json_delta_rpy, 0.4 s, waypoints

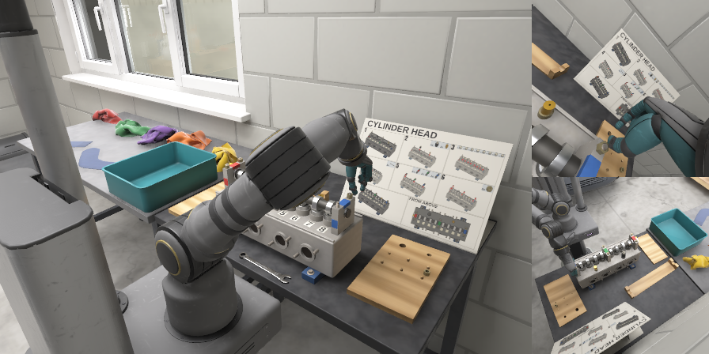R 492 -82 990, 0 0 -100, 99 -10 0, 7, tips 13 28 103, 13 58 106, 6 37 62. Base. Camera -247 -466 1433, 66 61 -44, 66 -75 -5

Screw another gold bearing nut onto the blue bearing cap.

{"arm": {"position": {"x": -6.2, "y": -1.8, "z": -0.4}, "rotation": {"roll": 0.0, "pitch": 0.0, "yaw": 0.1}, "grip": 0.18, "thumb": {"thumb_x": -2.3, "thumb_y": -7.9, "thumb_z": 1.3}, "index": {"index_x": -0.1, "index_y": -0.3, "index_z": 0.0}, "middle": {"middle_x": 0.0, "middle_y": 0.1, "middle_z": 0.2}}, "base": {"forward": -0.1, "left": -0.1, "turn_left": 0.0}}
